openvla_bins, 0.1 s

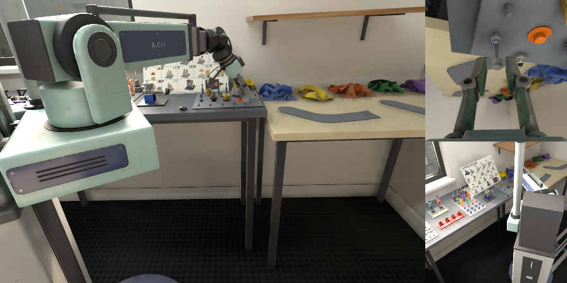R 130 -202 971, 54 67 50, -30 -40 86, 25. Base. Camera 1161, -5 -90 -44

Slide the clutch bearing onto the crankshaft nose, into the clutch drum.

128 132 130 128 128 128 66 128 128 128
